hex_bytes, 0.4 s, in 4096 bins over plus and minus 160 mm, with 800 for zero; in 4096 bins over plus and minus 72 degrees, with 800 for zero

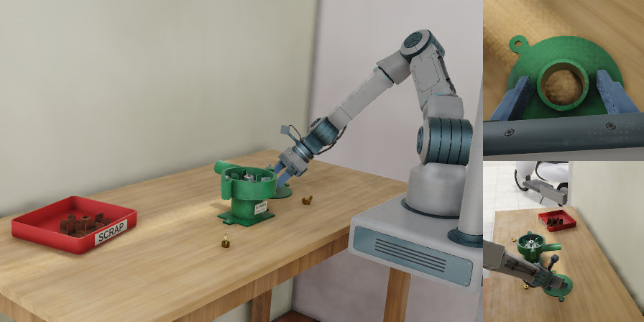R 116 552 1798, -68 73 -12, -17 0 99, 76. Base. Camera 574, 2 26 97, 100 -6 0

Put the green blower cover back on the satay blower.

81E8027EF800800800965800800800
